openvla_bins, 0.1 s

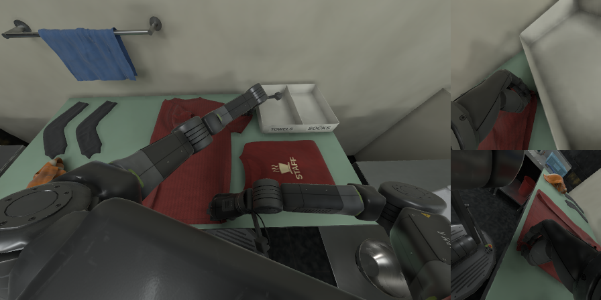R -10 234 523, -4 55 83, -100 -2 -3, 3, tips 17 45 118, 20 61 123, 4 65 123, -13 67 122, -27 69 110. L 124 -189 801, 2 55 83, 14 82 -55, 0, tips 17 -47 120, 20 -60 126, 4 -55 124, -12 -52 122, -28 -54 109. Base. Head 20 54. Camera 578, -1 -56 -83

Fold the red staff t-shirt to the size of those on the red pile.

128 128 128 128 128 128 0 128 128 128 128 128 128 128 126 128 128 127 128 128 127 128 128 128 128 128 128 128 0 128 128 128 128 128 128 128 128 128 128 128 128 128 128 128 128 128 128 128 128
